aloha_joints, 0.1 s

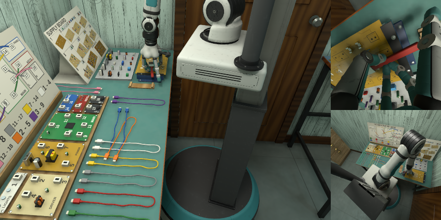R joints 21 37 133 -31 7 -14, 397 -145 824, 3 -8 -100, 91 41 0, 9, tips 0 -12 146, 100 -32 140, 6 11 145, -6 11 146, -79 -26 147. Torso joints 742. Base. Camera -31 914 1461, 24 -74 -62, -95 -32 1
[0.363, 0.647, 2.325, -0.536, 0.126, -0.253, 0.06, 0.000, -0.012, 0.146, 0.100, -0.032, 0.140, 0.006, 0.011, 0.145, -0.006, 0.011, 0.146, -0.079, -0.026, 0.147, 0.742, 0.000, 0.000, 0.000]

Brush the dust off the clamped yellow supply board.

[0.369, 0.606, 2.328, -0.390, 0.177, -0.411, 0.10, 0.000, 0.018, 0.121, 0.099, -0.033, 0.140, -0.007, -0.012, 0.126, 0.008, -0.013, 0.126, -0.079, -0.026, 0.147, 0.742, 0.000, 0.000, 0.000]
